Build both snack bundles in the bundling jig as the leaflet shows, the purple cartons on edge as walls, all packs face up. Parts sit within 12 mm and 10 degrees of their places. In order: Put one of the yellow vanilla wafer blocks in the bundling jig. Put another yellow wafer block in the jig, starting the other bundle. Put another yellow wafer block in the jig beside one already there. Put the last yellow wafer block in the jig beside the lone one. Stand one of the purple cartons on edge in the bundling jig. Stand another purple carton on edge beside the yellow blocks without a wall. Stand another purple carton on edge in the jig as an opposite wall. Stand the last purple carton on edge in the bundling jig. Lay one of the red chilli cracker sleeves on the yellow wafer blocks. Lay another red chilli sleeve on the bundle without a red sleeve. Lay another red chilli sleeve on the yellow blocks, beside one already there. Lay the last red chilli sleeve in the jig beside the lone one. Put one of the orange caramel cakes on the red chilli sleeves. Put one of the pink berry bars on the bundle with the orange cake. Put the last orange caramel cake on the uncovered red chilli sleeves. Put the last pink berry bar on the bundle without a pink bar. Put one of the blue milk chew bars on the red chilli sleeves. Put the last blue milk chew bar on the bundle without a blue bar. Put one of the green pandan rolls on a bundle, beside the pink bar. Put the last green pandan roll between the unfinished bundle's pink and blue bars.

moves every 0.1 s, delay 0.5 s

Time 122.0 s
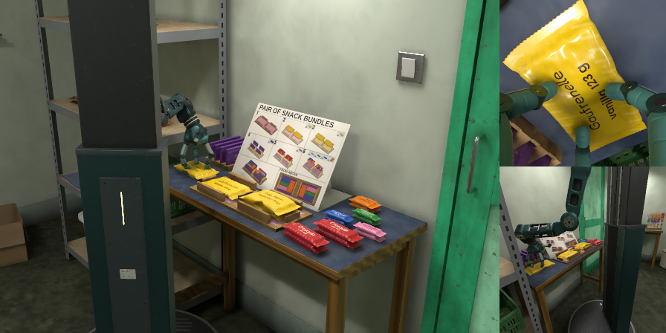C520 R452677732500600500408500539064t500458652i533519652m464521652e421610676

R501483500t500493502i513507503m491505503
R500488500i517510503m488507503
R500495500i514508503
Ri504502501
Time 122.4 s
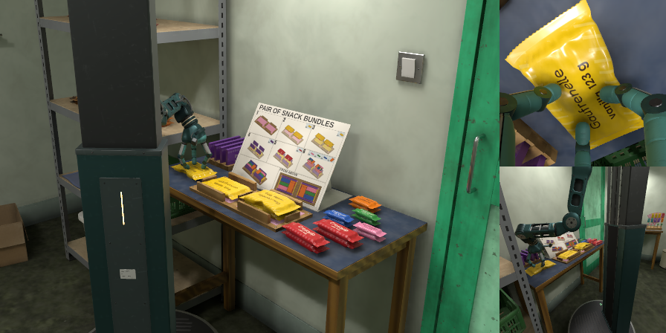C520 R451675731500600500407500538041t500468650i523513650m475514650e421610673

hold
R501500501t500497500i500500499m497502500
R503497502t500491500i506503499m493504500
R505495504t500486500i511506500m488507500
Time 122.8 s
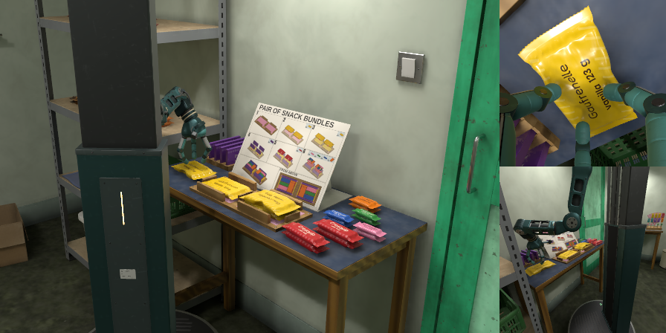C520 R451671731500600500407500538058t500462652i533519652m469518652e421610673

R508498506t500483500i515508500m485509500
R509502507500501500500t500483500i516509500m484509500
R507503505t500483500i516509500m484509500
Rt500483500i516509500m484509500
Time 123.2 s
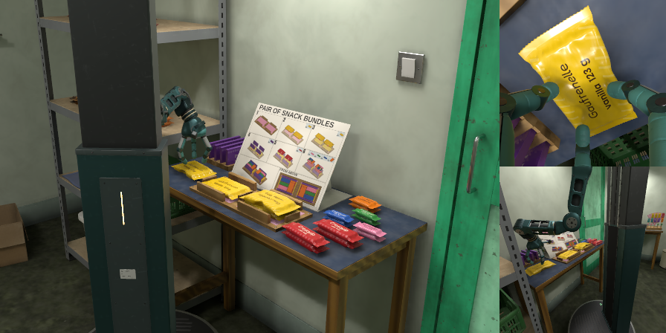C520 R451671731500600500407500538064t500460652i535520652m465520652e421610673

R500500500t500482500i516509500m484509500
Rt500486500i514508500m486508500
hold
Rt500496500
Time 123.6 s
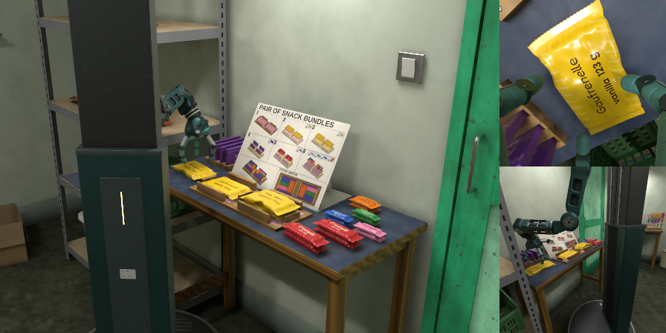C520 R454670734500600500408500538109t500437653i554531653m446531653e422609677

Rt500497500
Rt500499500
R500501500
R500508500
